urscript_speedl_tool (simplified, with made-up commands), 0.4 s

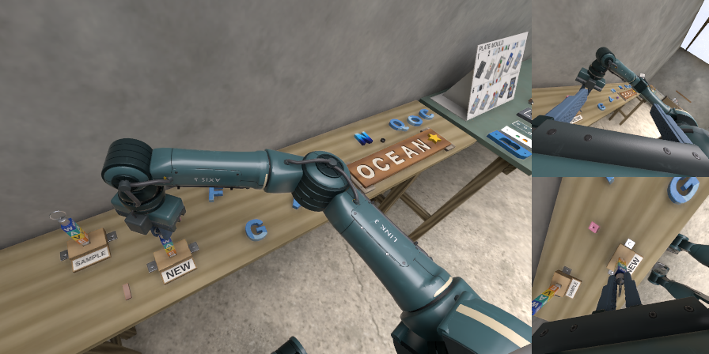R -175 498 247, -1 100 0, 96 1 -27, 14. L -220 294 -2, 50 7 86, 81 -38 -44, 110. Base. Camera 632, 7 77 63, 100 -9 0

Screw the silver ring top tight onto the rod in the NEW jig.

right: speedl(in_tool([0.000, 0.000, 0.000, 0.01, 0.00, 1.85]), a=5)
right: rq_move(234)
left: speedl(in_tool([0.000, 0.000, 0.000, 0.00, 0.00, 0.00]), a=5)
left: rq_move(0)
set_base([0.000, 0.000, 0.000])
